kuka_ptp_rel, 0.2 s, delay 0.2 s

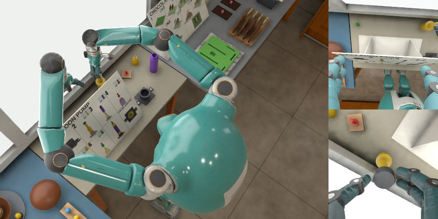R joints 110 32 -83 54 -78 89 99, 602 -67 176, 1 1 -100, -58 82 0, 44, tips 0 -30 145, 12 30 146, -12 30 146. L joints 117 58 -64 79 -73 114 -37, 497 178 376, 0 0 -100, 0 -100 0, 126, tips 0 75 145, 12 -74 147, -12 -74 147. Torso joints 462. Base. Camera -76 444 1466, 21 -38 -90, -80 -60 6

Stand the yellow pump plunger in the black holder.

R: GRIP(31.1)
R: SET_thumb({thumb_x 0.0, thumb_y 4.8, thumb_z -0.3})
R: SET_index({index_x 0.0, index_y -4.4, index_z -0.7})
R: SET_middle({middle_x 0.0, middle_y -4.4, middle_z -0.7})
